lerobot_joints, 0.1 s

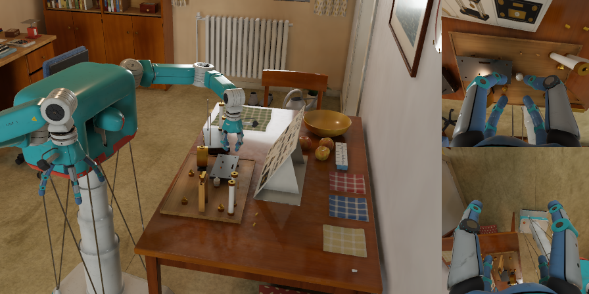R joints 87 101 -59 100 112 -111 -115, 360 -483 1209, -1 0 -100, -76 65 1, 126, tips 0 -73 123, 72 0 123, 0 72 123, -72 0 123. L joints 63 60 -58 95 -97 92 19, 486 305 955, -1 0 -100, 89 -46 -1, 41, tips 0 27 123, 27 0 123, 0 -28 123, -28 0 123. Torso joints 477. Base. Camera 1064 -1227 1847, -33 81 -48, 92 39 2
{"right_j1.pos": 86.7, "right_j2.pos": 100.7, "right_j3.pos": -59.2, "right_j4.pos": 99.5, "right_j5.pos": 112.0, "right_j6.pos": -110.5, "right_j7.pos": -115.5, "right_grip.pos": 100, "right_thumb_x.pos": 0.0, "right_thumb_y.pos": -72.6, "right_thumb_z.pos": 123.2, "right_index_x.pos": 72.4, "right_index_y.pos": 0.0, "right_index_z.pos": 123.3, "right_middle_x.pos": 0.0, "right_middle_y.pos": 72.4, "right_middle_z.pos": 123.3, "right_ring_x.pos": -72.4, "right_ring_y.pos": 0.0, "right_ring_z.pos": 123.3, "left_j1.pos": 63.1, "left_j2.pos": 59.9, "left_j3.pos": -57.5, "left_j4.pos": 95.1, "left_j5.pos": -96.6, "left_j6.pos": 92.0, "left_j7.pos": 18.5, "left_grip.pos": 33, "left_thumb_x.pos": 0.0, "left_thumb_y.pos": 27.2, "left_thumb_z.pos": 122.7, "left_index_x.pos": 27.4, "left_index_y.pos": 0.0, "left_index_z.pos": 123.1, "left_middle_x.pos": 0.0, "left_middle_y.pos": -27.5, "left_middle_z.pos": 122.7, "left_ring_x.pos": -27.6, "left_ring_y.pos": 0.0, "left_ring_z.pos": 123.0, "t1.pos": 476.6, "forward.pos": 0.0, "left.pos": 0.0, "turn_left.pos": 0.0}

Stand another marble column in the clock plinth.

{"right_j1.pos": 86.7, "right_j2.pos": 100.7, "right_j3.pos": -59.2, "right_j4.pos": 99.4, "right_j5.pos": 112.0, "right_j6.pos": -110.5, "right_j7.pos": -115.5, "right_grip.pos": 100, "right_thumb_x.pos": 0.0, "right_thumb_y.pos": -72.5, "right_thumb_z.pos": 123.2, "right_index_x.pos": 72.3, "right_index_y.pos": 0.0, "right_index_z.pos": 123.3, "right_middle_x.pos": 0.0, "right_middle_y.pos": 72.3, "right_middle_z.pos": 123.3, "right_ring_x.pos": -72.3, "right_ring_y.pos": 0.0, "right_ring_z.pos": 123.3, "left_j1.pos": 67.3, "left_j2.pos": 50.0, "left_j3.pos": -59.9, "left_j4.pos": 87.7, "left_j5.pos": -99.3, "left_j6.pos": 92.5, "left_j7.pos": 18.7, "left_grip.pos": 33, "left_thumb_x.pos": 0.0, "left_thumb_y.pos": 27.3, "left_thumb_z.pos": 122.6, "left_index_x.pos": 27.5, "left_index_y.pos": 0.0, "left_index_z.pos": 123.0, "left_middle_x.pos": 0.0, "left_middle_y.pos": -27.6, "left_middle_z.pos": 122.6, "left_ring_x.pos": -27.7, "left_ring_y.pos": 0.0, "left_ring_z.pos": 123.0, "t1.pos": 476.6, "forward.pos": 0.0, "left.pos": 0.0, "turn_left.pos": 0.0}
